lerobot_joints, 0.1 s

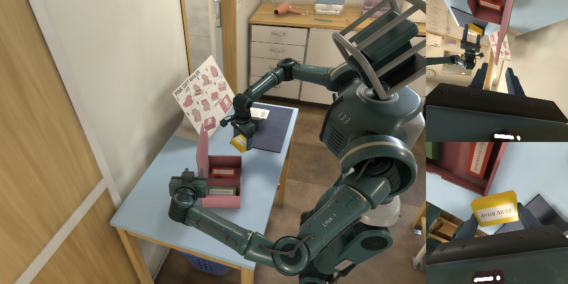R joints 75 43 -85 103 78 -88 16, 448 -179 124, 0 -1 -100, 69 -72 0, 79. L joints 61 46 -54 72 133 -70 106, 565 169 276, 10 -94 -33, 99 10 0, 40. Torso joints 456. Base. Camera 317 850 1019, 19 -74 -65, -98 -20 -6
{"right_j1.pos": 74.8, "right_j2.pos": 43.2, "right_j3.pos": -85.0, "right_j4.pos": 103.3, "right_j5.pos": 78.0, "right_j6.pos": -87.9, "right_j7.pos": 16.3, "right_grip.pos": 72, "left_j1.pos": 61.4, "left_j2.pos": 45.8, "left_j3.pos": -53.5, "left_j4.pos": 71.9, "left_j5.pos": 133.0, "left_j6.pos": -70.2, "left_j7.pos": 105.5, "left_grip.pos": 36, "t1.pos": 456.2, "forward.pos": 0.0, "left.pos": 0.0, "turn_left.pos": 0.0}

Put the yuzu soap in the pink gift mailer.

{"right_j1.pos": 76.8, "right_j2.pos": 35.9, "right_j3.pos": -86.8, "right_j4.pos": 97.8, "right_j5.pos": 78.9, "right_j6.pos": -87.2, "right_j7.pos": 1.1, "right_grip.pos": 62, "left_j1.pos": 61.5, "left_j2.pos": 45.8, "left_j3.pos": -53.5, "left_j4.pos": 72.0, "left_j5.pos": 133.0, "left_j6.pos": -70.2, "left_j7.pos": 105.6, "left_grip.pos": 36, "t1.pos": 455.7, "forward.pos": 0.1, "left.pos": 0.0, "turn_left.pos": 0.0}
